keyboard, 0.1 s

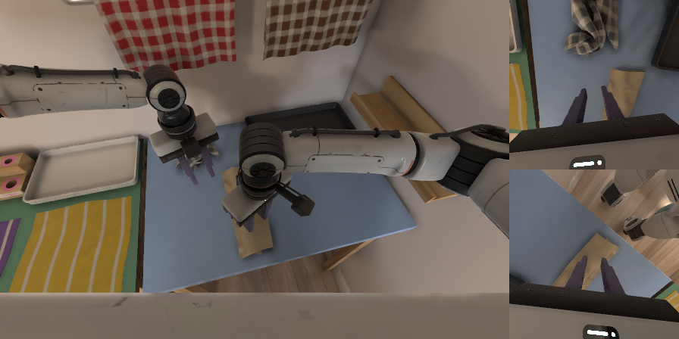R 3 501 197, -3 100 1, -73 -2 -68, 34. L -137 497 318, 7 100 -4, 87 -4 50, 36. Base. Head 0 56. Camera 574, 0 83 56, 100 0 0

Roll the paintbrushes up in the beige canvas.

R> a2 f1 s2 e4 L> d7 f2 w3 e2 j1
